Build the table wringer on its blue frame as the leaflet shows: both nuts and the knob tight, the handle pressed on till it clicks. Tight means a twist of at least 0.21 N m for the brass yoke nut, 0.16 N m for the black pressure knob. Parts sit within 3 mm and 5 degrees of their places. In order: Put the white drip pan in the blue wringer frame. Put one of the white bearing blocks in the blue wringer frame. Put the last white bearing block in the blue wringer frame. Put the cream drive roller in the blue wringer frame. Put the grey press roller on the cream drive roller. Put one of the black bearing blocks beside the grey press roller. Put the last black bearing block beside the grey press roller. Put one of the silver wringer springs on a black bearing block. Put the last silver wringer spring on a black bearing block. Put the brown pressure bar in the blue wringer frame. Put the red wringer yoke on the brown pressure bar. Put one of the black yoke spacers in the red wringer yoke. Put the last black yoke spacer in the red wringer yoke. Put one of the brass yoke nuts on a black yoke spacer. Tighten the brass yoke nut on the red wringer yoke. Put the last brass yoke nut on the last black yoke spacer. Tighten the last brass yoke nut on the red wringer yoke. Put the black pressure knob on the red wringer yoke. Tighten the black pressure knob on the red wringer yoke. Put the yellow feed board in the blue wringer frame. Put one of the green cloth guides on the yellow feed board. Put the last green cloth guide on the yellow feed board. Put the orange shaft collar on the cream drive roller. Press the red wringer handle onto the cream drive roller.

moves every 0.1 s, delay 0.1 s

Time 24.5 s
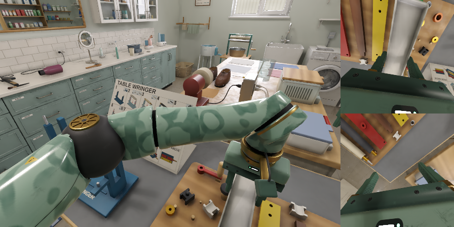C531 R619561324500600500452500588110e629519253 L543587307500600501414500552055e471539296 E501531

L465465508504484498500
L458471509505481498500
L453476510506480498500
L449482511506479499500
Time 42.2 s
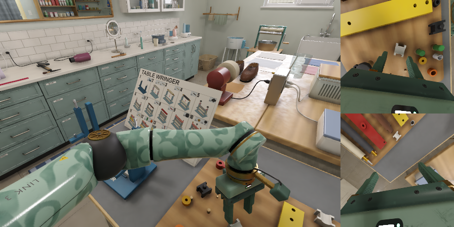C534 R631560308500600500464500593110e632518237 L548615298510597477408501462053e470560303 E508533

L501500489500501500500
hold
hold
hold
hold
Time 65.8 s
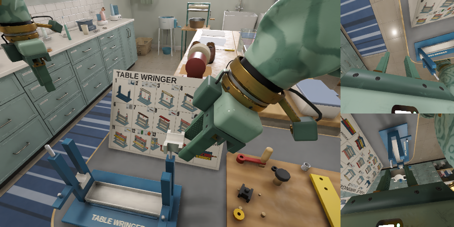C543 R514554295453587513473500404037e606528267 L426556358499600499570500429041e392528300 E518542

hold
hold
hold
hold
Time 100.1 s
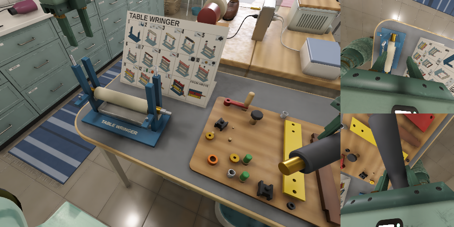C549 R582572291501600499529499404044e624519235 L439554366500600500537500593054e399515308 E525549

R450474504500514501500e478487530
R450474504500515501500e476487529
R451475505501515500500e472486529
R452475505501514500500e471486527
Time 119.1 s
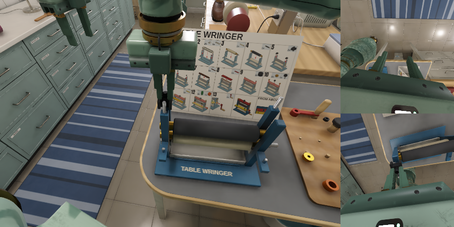C549 R500561314501600500599499489011e559509273 L439554366500600500537500593054e399515308 E525549

R501505499
R500505499
R500504500
hold
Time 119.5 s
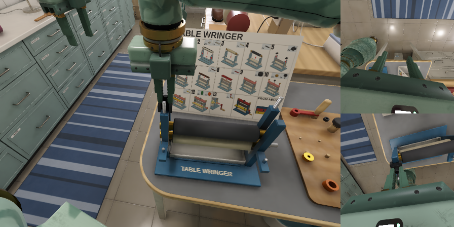C549 R500564314501600500599499489011e559510273 L439554366500600500537500593054e399515308 E525549

hold
hold
R500500499
R500502500
R500508500
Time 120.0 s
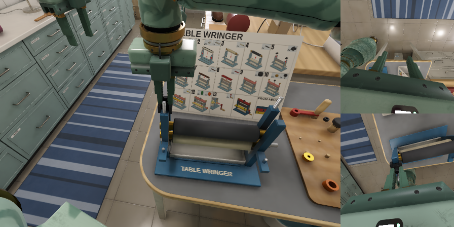C549 R500564314501600500599499489011e559510273 L439554366500600500537500593054e399515308 E525549

R500515500
R500519499
R500520499
R500519499
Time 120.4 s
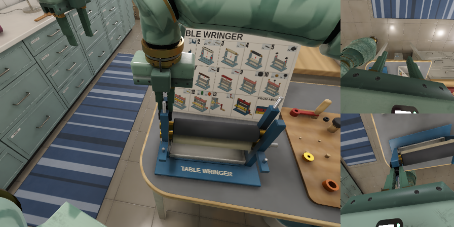C549 R500572314501600500599499489011e560515275 L439554366500600500537500593054e399515308 E525549

R500515499
R500511499
R500509499
R500506500
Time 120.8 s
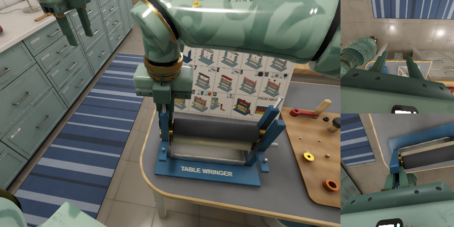C549 R500578314501600500599499489011e560518276 L439554366500600500537500593054e399515308 E525549

R500504500
R500503499
hold
hold
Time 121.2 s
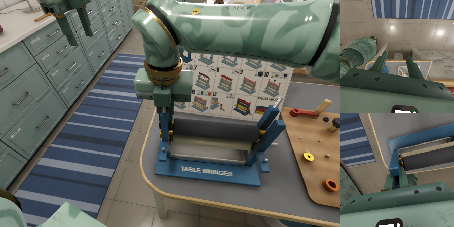C549 R500580314501600500599499489011e561519276 L439554366500600500537500593054e399515308 E525549

R500499500
hold
R500500499
hold
R500500499500500500523
hold
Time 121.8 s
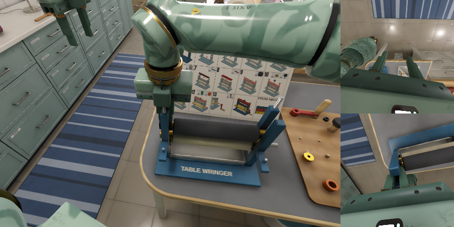C549 R500580314501600500599499489023e560519276 L439554366500600500537500593054e399515308 E525549

hold
R500499500
R500493500
R500480499
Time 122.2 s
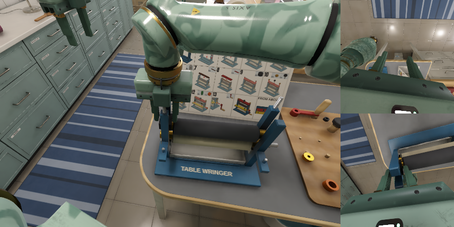C549 R500579314501600500599499489034e560518276 L439554366500600500537500593054e399515308 E525549

R505469500
R515465503
R528472506
R541489509500501500500
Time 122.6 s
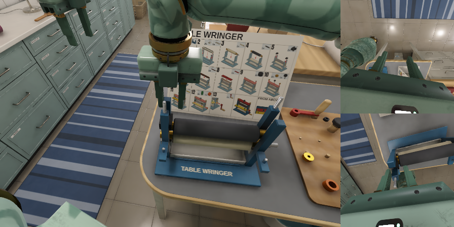C549 R507565316501600500599499489034e565510273 L439554366500600500537500593054e399515308 E525549

R550504511
R552510511
R552510510
R552510511500501499500
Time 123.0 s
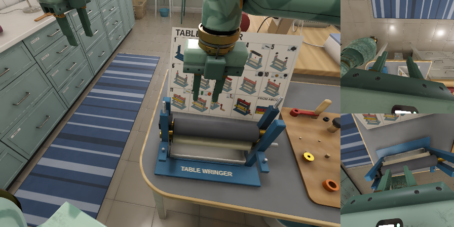C549 R529568321500600500599500488034e580511270 L439554366500600500537500593054e399515308 E525549

R552510511
R552510510
R552511509
R552511508500501500500
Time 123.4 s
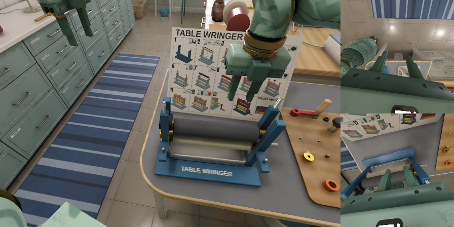C549 R552573326501600500599499487034e592514266 L439554366500600500537500593054e399515308 E525549

R552510505
R552511502
R553511499
R553511495500501499500
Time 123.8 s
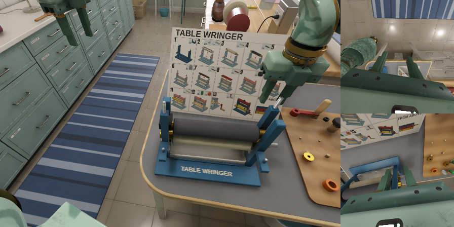C549 R576578327500600500599500487034e603518260 L439554366500600500537500593054e399515308 E525549

R552511491
R550512486500501500500
R549511481
R547511477
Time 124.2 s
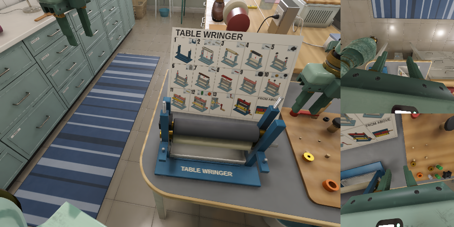C549 R599584322500600500599500485034e614521251 L439554366500600500537500593054e399515308 E525549

R544511473
R542510468500501500500
R540510464
R537510462
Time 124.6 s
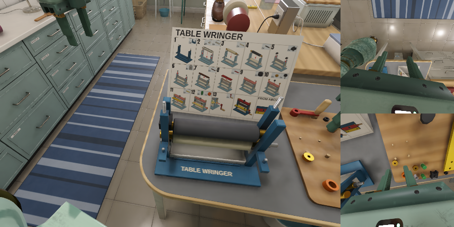C549 R618589308500600500599500484034e624523236 L439554366500600500537500593054e399515308 E525549

R536510461
R535509460
R534509459500501500500
R534509458
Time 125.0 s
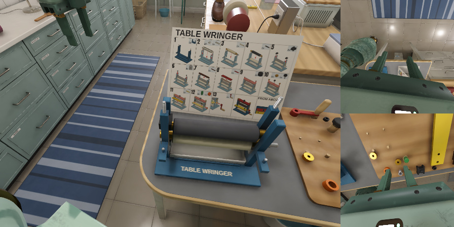C549 R634593290500600501599500484034e632526218 L439554366500600500537500593054e399515308 E525549

R533510459499501500500
R530514462
R525517469
R517519479
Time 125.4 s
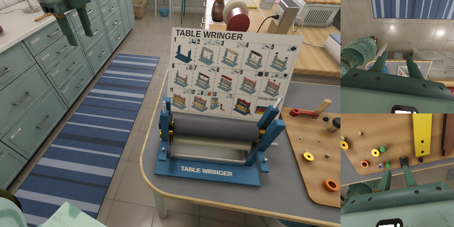C549 R647600274500600500599500483034e634530204 L439554366500600500537500593054e399515308 E525549

R509517489
R503509495
hold
hold
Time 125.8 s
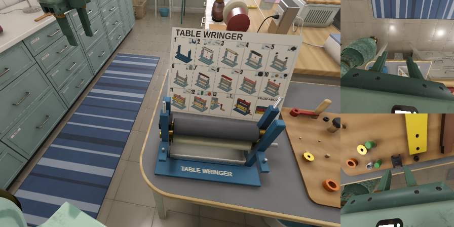C549 R650604271500600500598500483034e635532202 L439554366500600500537500593054e399515308 E525549

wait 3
R500499500
hold
hold
R500508502500501500500
R501516505
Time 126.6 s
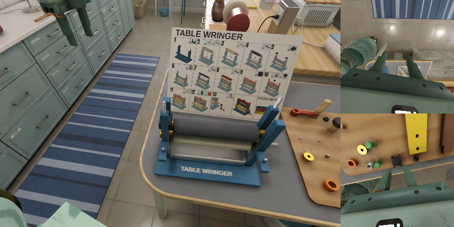C549 R650606272500600500598500482034e635533203 L439554366500600500537500593054e399515309 E525549

R501517504
R500514501
R500511500
R500509500
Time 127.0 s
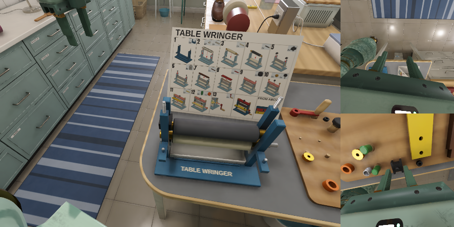C549 R650612273500600500598500482034e635535206 L439554366500600500537500593054e399515308 E525549

hold
hold
hold
R500500499500500500466
hold
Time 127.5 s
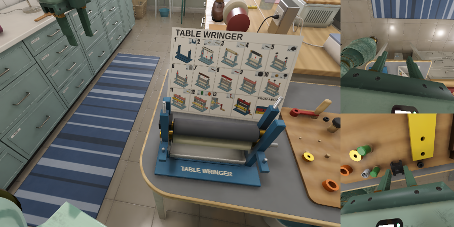C549 R650614273500600500598500482034e635536206 L439554366500600500537500593054e399515308 E525549

hold
R500499500
hold
hold
R499485500
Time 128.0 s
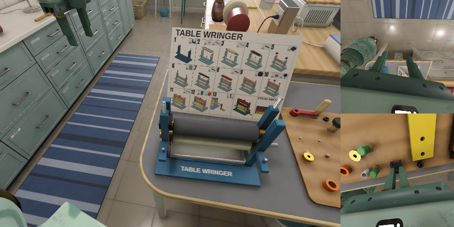C549 R650614273500600500598500482011e635536206 L439554366500600500537500593054e399515308 E525549

R497470501
R489462504
R479460508
R470463512500499500500e498481505
